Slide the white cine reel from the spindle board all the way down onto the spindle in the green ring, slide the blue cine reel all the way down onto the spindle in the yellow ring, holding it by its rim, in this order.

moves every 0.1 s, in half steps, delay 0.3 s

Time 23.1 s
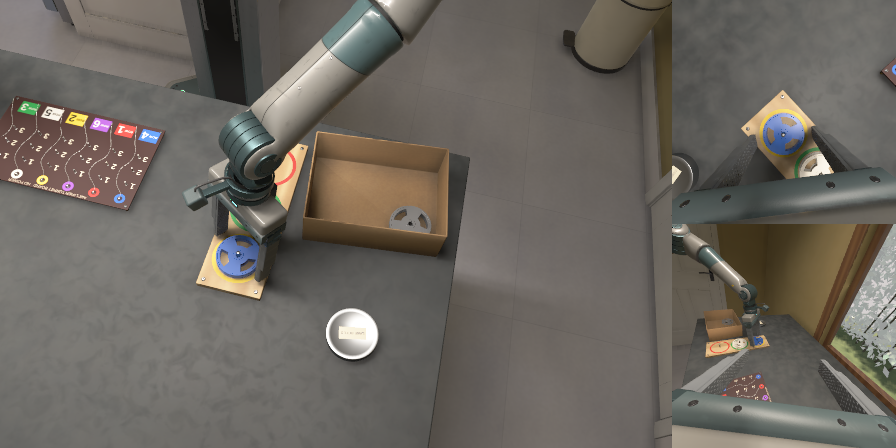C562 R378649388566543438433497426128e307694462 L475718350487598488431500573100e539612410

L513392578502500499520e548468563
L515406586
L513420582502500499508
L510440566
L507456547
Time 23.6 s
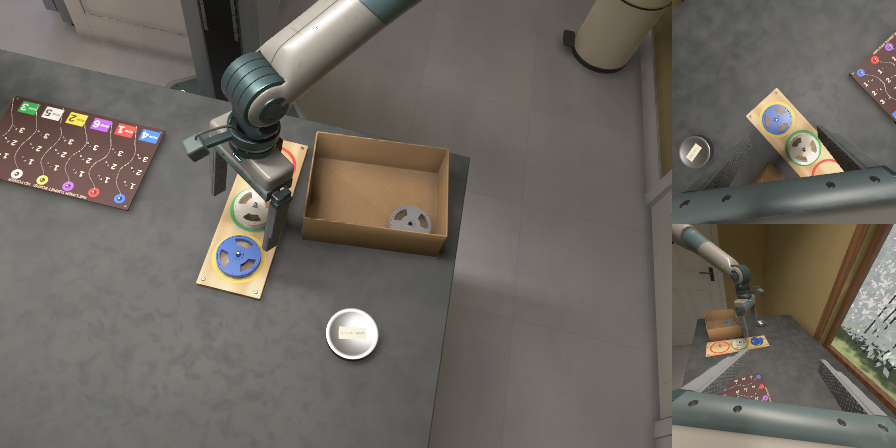C562 R378649388566542438433497426128e307694462 L477698359487598488431500573120e545604419

L503472530
hold
hold
hold
L500498504
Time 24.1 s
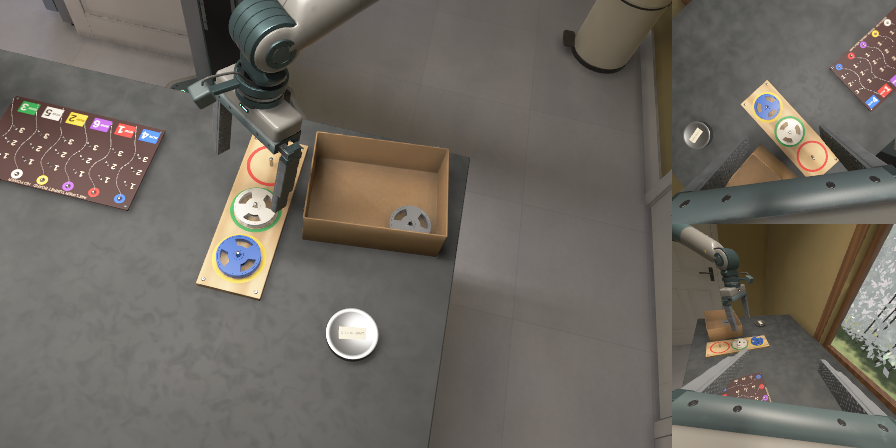C562 R378649388566543438433497426128e307694461 L479688369487598488431500573128e553602428

hold
hold
hold
hold
hold
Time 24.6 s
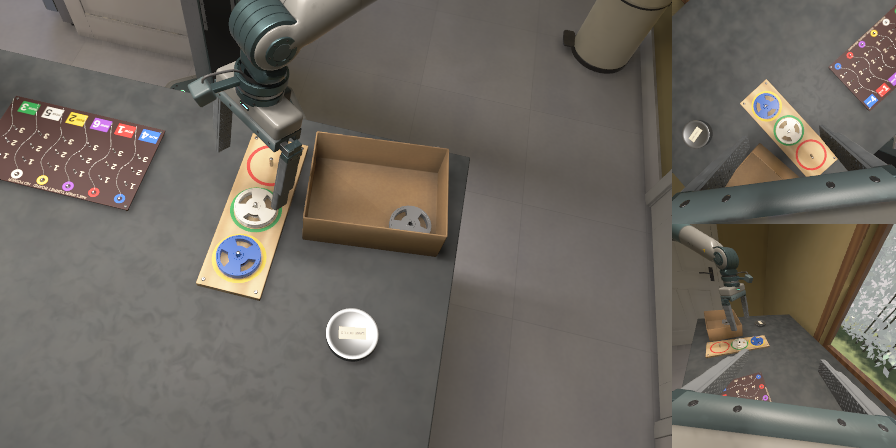C562 R378649388566543438433497426128e307694461 L479688370487599488431500573128e553602429

hold
hold
hold
hold
hold
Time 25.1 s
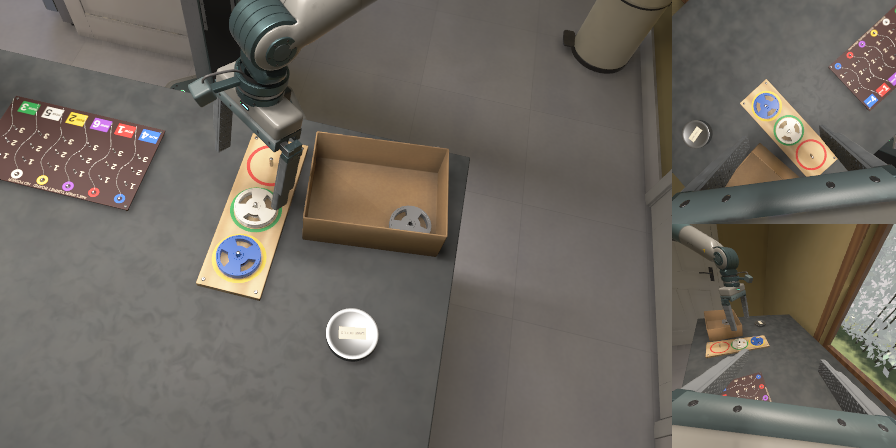C562 R378649388566543438433497426128e307694461 L479688370487599488431500573128e553602429

done
